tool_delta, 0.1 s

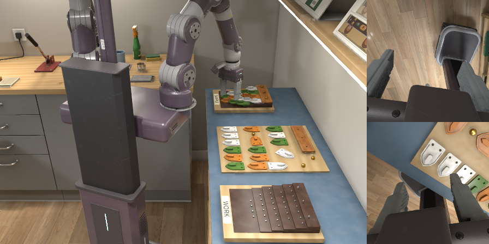R 181 672 1487, -1 100 0, 71 1 -71, 62. L -439 587 1736, 0 100 0, 92 0 -39, 94. Base. Camera 849, -1 47 88, 100 3 0

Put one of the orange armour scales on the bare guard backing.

R521527528499501534500 L499500500500500500500 B500500500
